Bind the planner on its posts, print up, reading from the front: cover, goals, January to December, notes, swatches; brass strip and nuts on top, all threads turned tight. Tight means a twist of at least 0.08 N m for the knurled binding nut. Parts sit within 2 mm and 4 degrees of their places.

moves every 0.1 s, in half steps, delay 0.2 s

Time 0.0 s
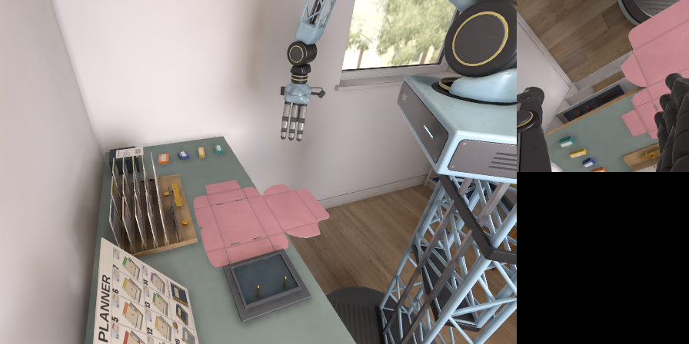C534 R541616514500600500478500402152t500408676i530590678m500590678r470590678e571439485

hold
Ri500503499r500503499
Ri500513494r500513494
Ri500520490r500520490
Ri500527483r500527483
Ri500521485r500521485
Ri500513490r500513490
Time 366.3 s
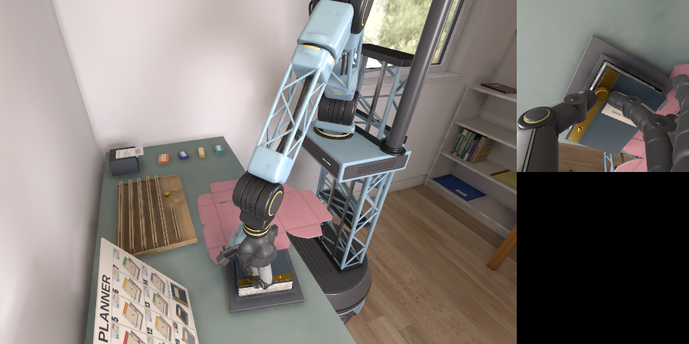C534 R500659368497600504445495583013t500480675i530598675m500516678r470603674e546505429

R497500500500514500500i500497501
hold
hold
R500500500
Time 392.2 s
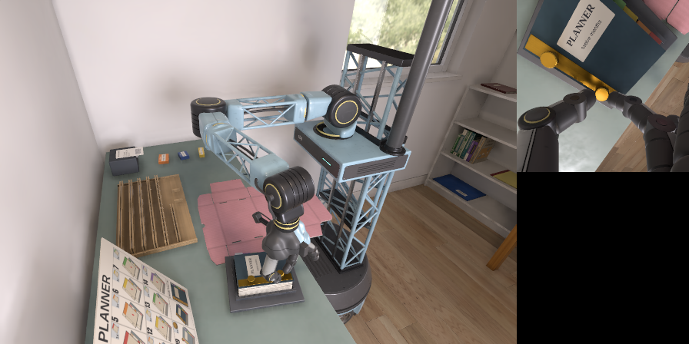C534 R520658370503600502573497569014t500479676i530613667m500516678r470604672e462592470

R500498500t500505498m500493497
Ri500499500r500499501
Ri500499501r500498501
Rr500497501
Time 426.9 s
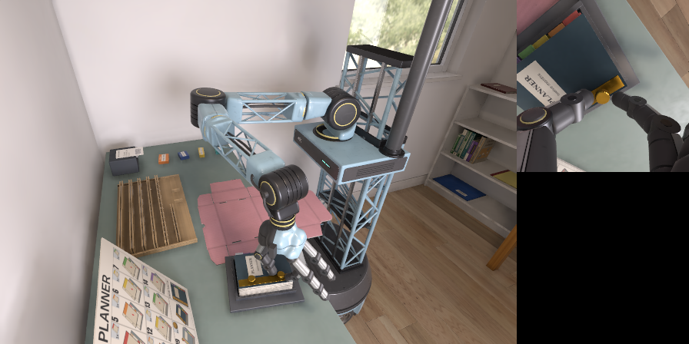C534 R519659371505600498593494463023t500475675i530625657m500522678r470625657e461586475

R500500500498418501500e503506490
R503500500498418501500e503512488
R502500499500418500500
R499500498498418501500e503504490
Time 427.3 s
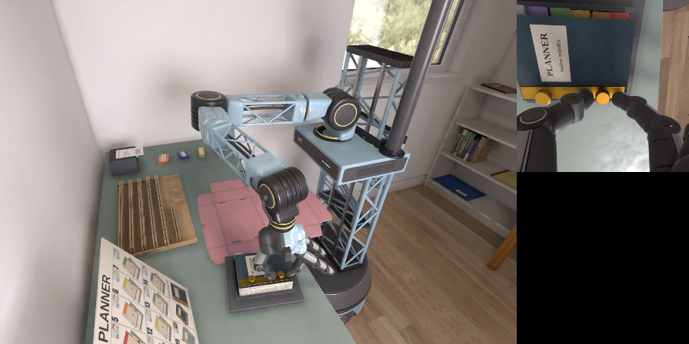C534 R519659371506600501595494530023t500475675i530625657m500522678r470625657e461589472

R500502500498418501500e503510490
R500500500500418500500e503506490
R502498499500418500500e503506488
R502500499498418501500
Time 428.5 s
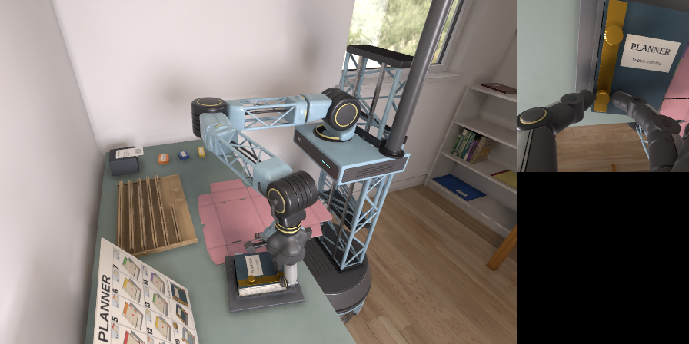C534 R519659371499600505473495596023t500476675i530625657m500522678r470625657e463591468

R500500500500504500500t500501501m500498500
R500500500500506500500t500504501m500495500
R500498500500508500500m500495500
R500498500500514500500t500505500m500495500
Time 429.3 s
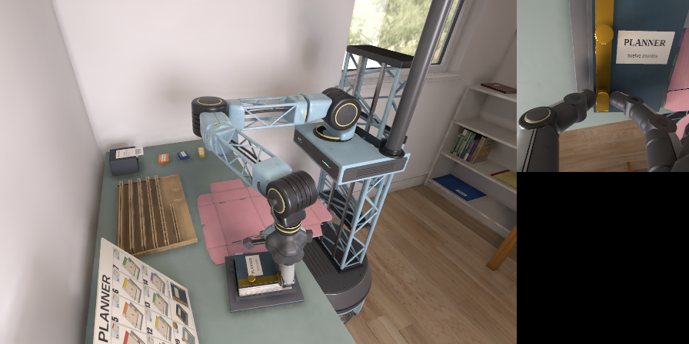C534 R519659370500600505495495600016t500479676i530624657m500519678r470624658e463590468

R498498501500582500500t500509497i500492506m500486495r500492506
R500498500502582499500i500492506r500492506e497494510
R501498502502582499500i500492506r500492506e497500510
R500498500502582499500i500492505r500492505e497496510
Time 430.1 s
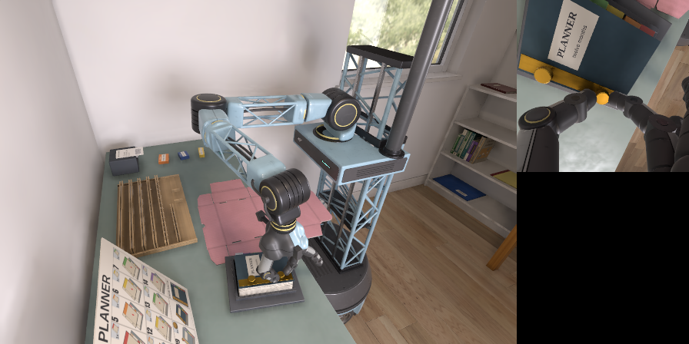C534 R519659371505600501592495539014t500479676i530605672m500517678r470605671e462589472

R501498502502582499500e497494512
R501498502500580500500e497492512
R501498502500580500500e499488508
R500500500502580499500e499488506
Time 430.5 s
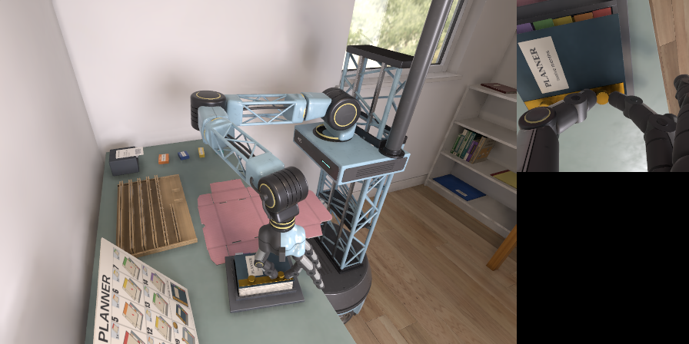C534 R519659371506600499599494486014t500480676i530599675m500517678r470599675e461588473

R501498502502578499500e499490506
R501498502502578499500
R501498502500580500500e501488502
R501498502500580500500
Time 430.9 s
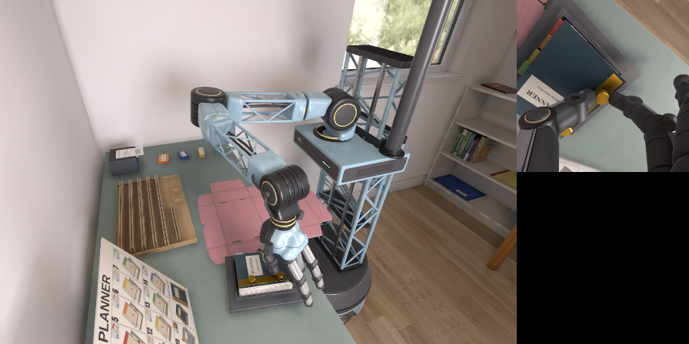C534 R519659371504600497574495433014t500480676i530599675m500517678r470599675e461585475

R501500502500578500500e500490503
R501498502502578499500
R502498499502580499500e502484499
R502498499500580500500e504488495
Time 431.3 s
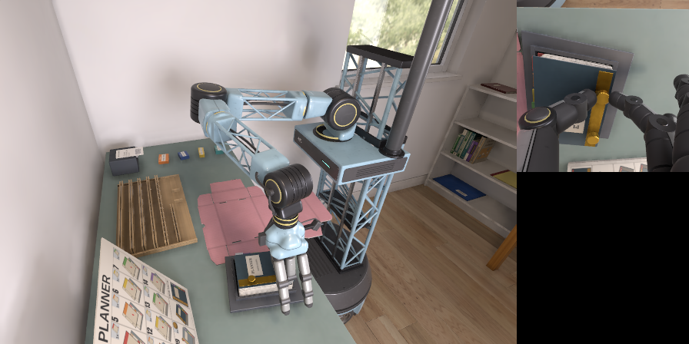C534 R519659371501600495524495403014t500480676i530599675m500517678r470599675e461582475

R503498500500578500500
R503498500500578500500e502488496
R502498499500578500500
R500500500502580499500e504488492
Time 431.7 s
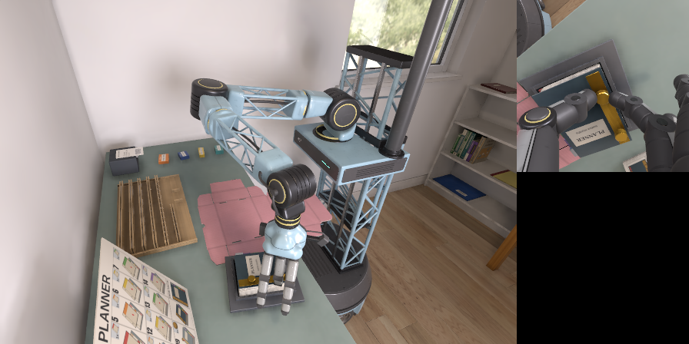C534 R519659371498600495459495409014t500480676i530599675m500518678r470599675e462578473

R502498499502580499500
R502498499500580500500e506486491
R503498500500582500500e504490492
R500498500500582500500
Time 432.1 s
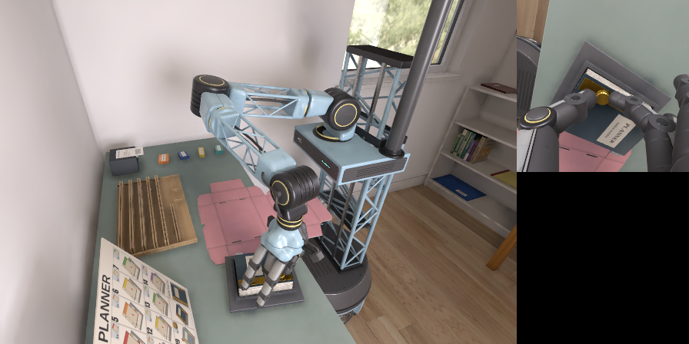C534 R519659371496600497419495441014t500480676i530599675m500518678r470599675e463575472

R502498499502582499500e508484487
R502498499502584499500e506492488
R500500500502584499500e504494492
R501500502500580500500
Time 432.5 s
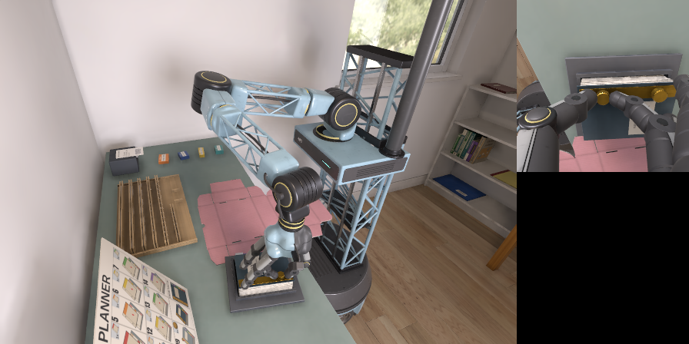C534 R519659370495600500400495499015t500480676i530599675m500518678r470599675e465572470

R501500502500572500500e505488494
R500500500500556500500
R500500500502530499500
hold
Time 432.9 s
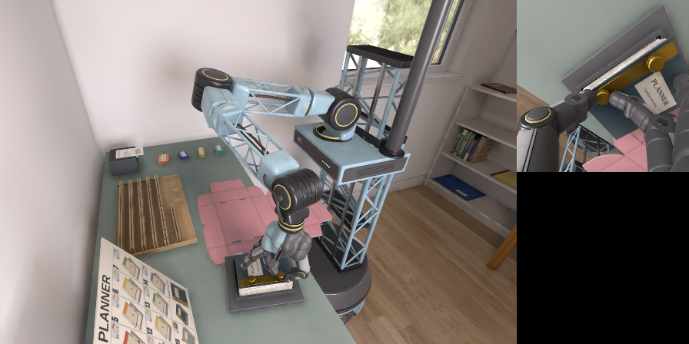C534 R519659370496600502415495552015t500481676i530599675m500519678r470599675e466569468

hold
hold
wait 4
R500500500500498500500t500504498m500490496
R500500500500492500500t500501499m500498499
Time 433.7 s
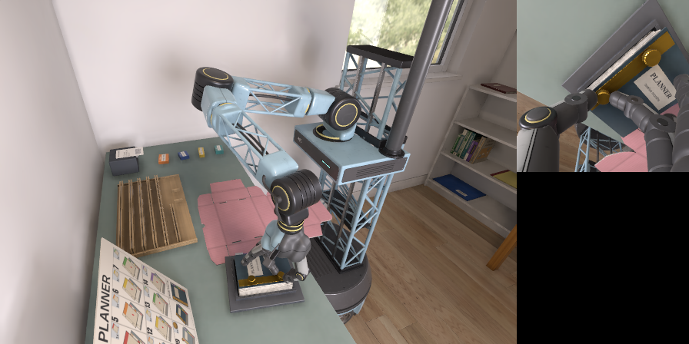C534 R519659370496600503419495559015t500480676i530599675m500519678r470599675e466569468

R500500500500478500500t500499500m500501500
R501500502500462500500e498506501
R501500502498442501500t500499500e497512502
R500500500498426501500t500499500m500501500e495514506
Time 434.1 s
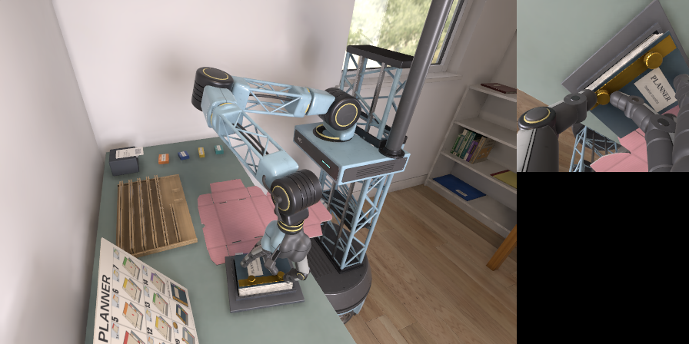C534 R519659370496600503413495549018t500479676i530599675m500520679r470599675e466569468

R500498500498418501500t500496500m500503500e495514506
R501498502500416500500t500497500m500503500
R500500503500416500500i500506497r500506497e494512509
R498500501498418501500i500514491m500500499r500514491e492518513
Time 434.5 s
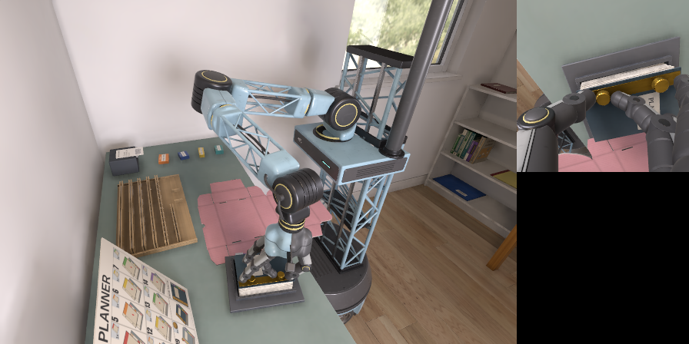C534 R519659370495600500400495503020t500478676i530599675m500521679r470599675e465571469

R500500500498420501500i500517488r500514491e492516513
R501500502500420500500i500515489r500513491e494514509
R500500500500420500500i500512491r500513490e494514509
R498500501500420500500i500508494e492516513
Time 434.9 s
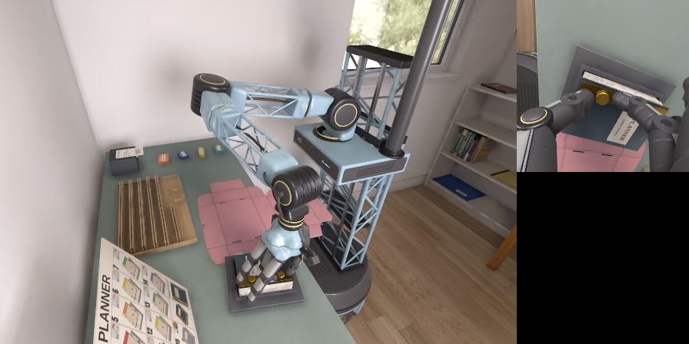C534 R519659371495600496421494439024t500476676i530614666m500523678r470612667e463575472

R498500501500420500500i500504496r500506495e494518509
R498500501500418500500r500503497
R500500500500418500500i500503497e494516509
R500498500500420500500i500503497r500501499
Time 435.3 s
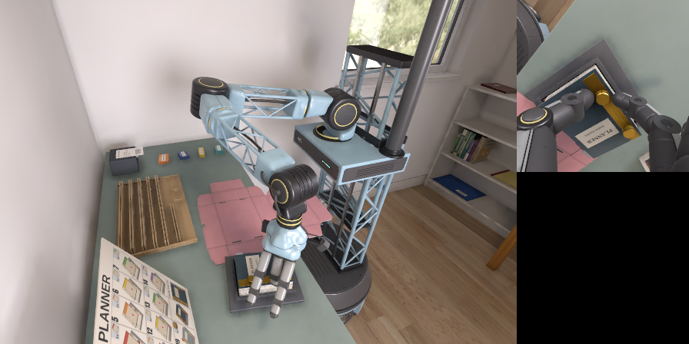C534 R519659371498600495470495405024t500476676i530622660m500523678r470624658e462578474

R500500500500426500500i500503497r500504496e497518502
R500500500500432500500i500503497r500504496
R500500500499454498500i500503497
Ri500503497
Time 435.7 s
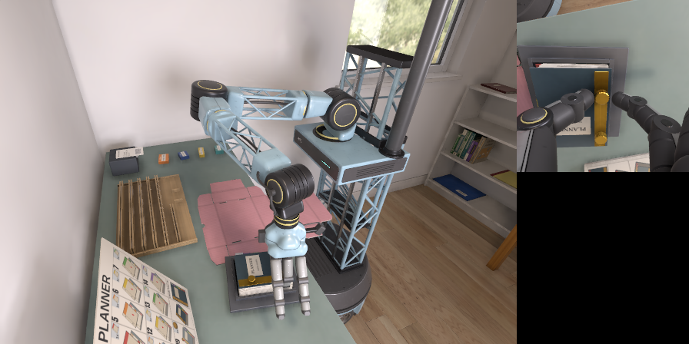C534 R519659371501600495527495404024t500476676i530619662m500523678r470622659e462581474

R500500500500498500500i500503497r500503497
Ri500503497r500503497
Ri500507493
Rt500504500m500496500
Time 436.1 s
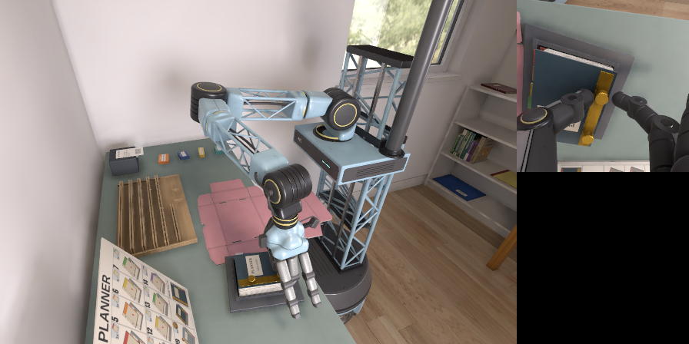C534 R519659370502600495541495409024t500476676i530617664m500523678r470621660e461581475

Rt500505500
Rm500496500
Rt500499500m500496500
Rm500496500
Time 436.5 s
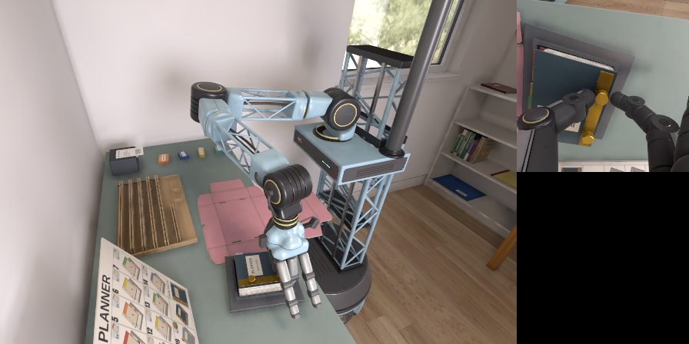C534 R519659371502600495540495409018t500478676i530619662m500519678r470621660e461581475

Rt500505498i500505495m500495498r500503497
Rt500512496i500502498m500488495r500499500
Rt500517494i500498502m500481491r500496503
Ri500495504r500494505
Ri500494504m500480492r500495503
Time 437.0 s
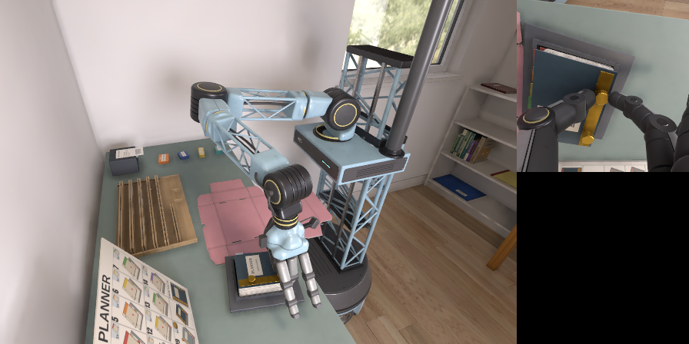C534 R519659371502600495540495409014t500479676i530617664m500517677r470616665e461581475

R500498500500506500500i500494504r500497502e498508501
R500498500500514500500i500494504r500497502
R500500500500532500500i500493504r500493504
R500500500500550500500e502490499
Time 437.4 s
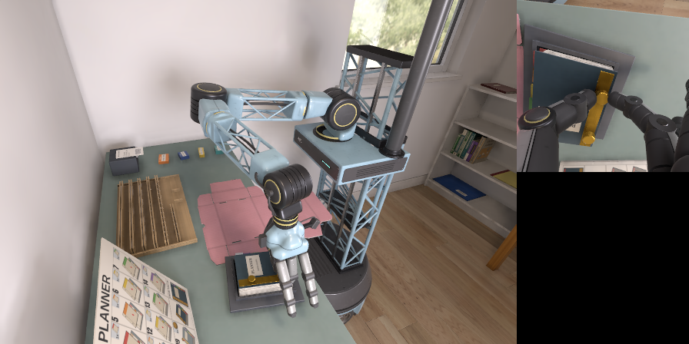C534 R519659371502600495537495407014t500479676i530610668m500517677r470610668e461582475

R500498500500558500500i500495503m500480491
R500498500500558500500i500494503r500495503e504488495
R503498500500540500500
R503500500500518500500
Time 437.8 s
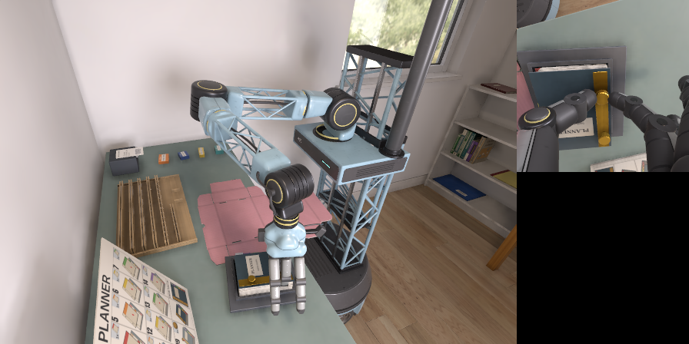C534 R519659371500600495503495400014t500479676i530603673m500517678r470603672e462580474

Ri500496501
hold
Ri500497501
hold
hold
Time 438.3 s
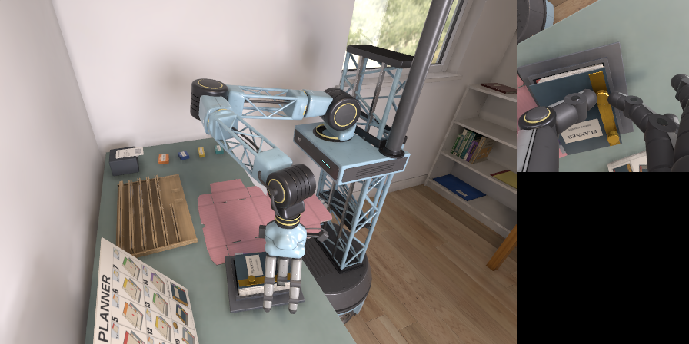C534 R519659371499600495489495401014t500480676i530595676m500517677r470600675e462578474

R502500499
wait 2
R502500499500506500500
R502500499500514500500
R502500499500528500500e500502497
R500500500500538500500
R500500500500542500500
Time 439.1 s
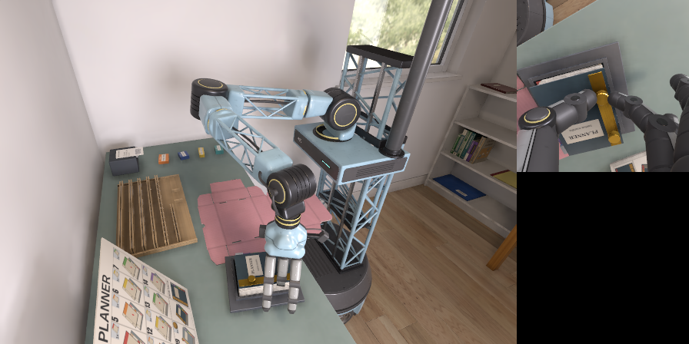C534 R519659370499600495485495401014t500480676i530595676m500517677r470600675e462578474

R500500500500540500500e504490495
R500500500500524500500
R498500501t500509497i500499501m500486495
R498500501500502500500t500510496m500484493
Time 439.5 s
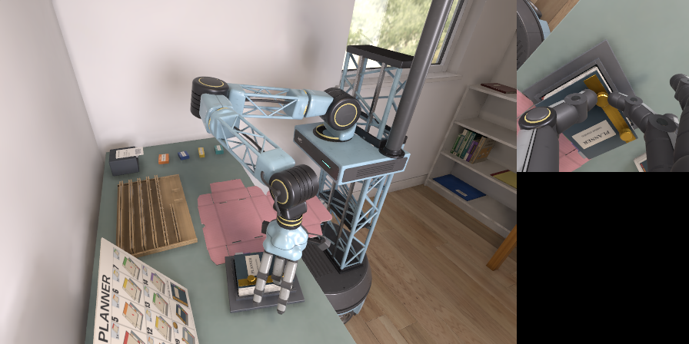C534 R520659370498600495456495410013t500480675i530595676m500517677r470600675e463577473

Rt500512495m500482492
Rt500513495m500480491
hold
R498500501500504500500
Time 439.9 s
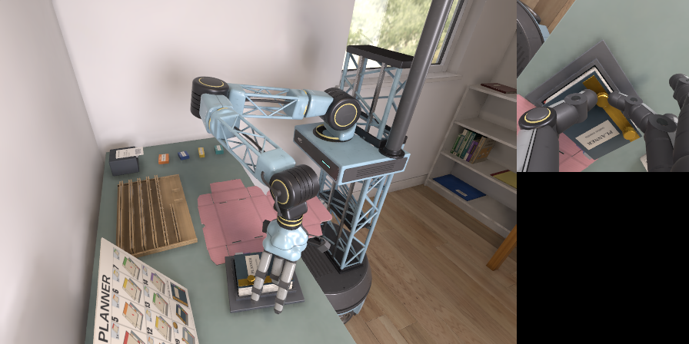C534 R520659370498600495454495411013t500480675i530594677m500517677r470600675e463577473

R498500501500508500500
R498500501500514500500e500500500
R498500501500520500500
R497500502500524500500
R498500504501522502500e500496500
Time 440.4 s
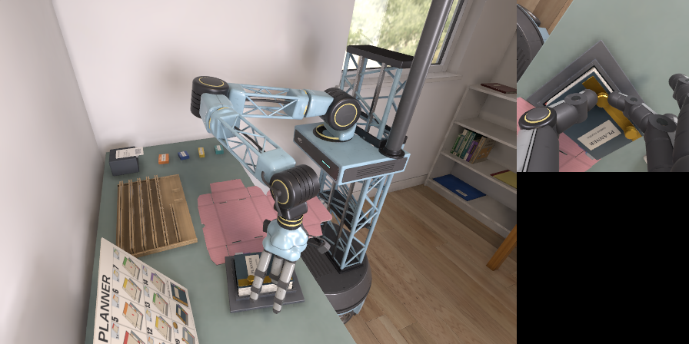C534 R520659370497600495450494414013t500481675i530594677m500517677r470600675e463576472

hold
R497500502500504500500
R497500502500502500500
hold
